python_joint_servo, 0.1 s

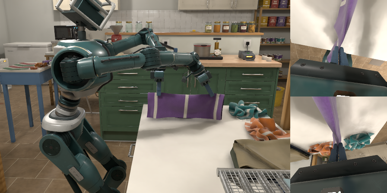R joints 97 -10 -107 44 -99 65 -120, 659 63 948, 52 -1 -85, 1 100 -1, 4. L joints 111 27 -107 111 106 -77 78, 392 69 948, -1 0 -100, -1 -100 0, 4. Torso joints 346. Base. Camera 374 -1248 1312, -4 96 -28, 100 4 0
right.servo_j([1.701, -0.170, -1.863, 0.771, -1.732, 1.138, -2.098])
right.gripper.move(0.004)
left.servo_j([1.934, 0.474, -1.867, 1.929, 1.843, -1.348, 1.362])
left.gripper.move(0.004)
torso.move(0.346)
base.move(0.000, 0.000, 0.000)

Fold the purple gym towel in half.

right.servo_j([1.702, -0.182, -1.861, 0.756, -1.732, 1.139, -2.102])
right.gripper.move(0.001)
left.servo_j([1.939, 0.483, -1.863, 1.933, 1.849, -1.356, 1.356])
left.gripper.move(0.002)
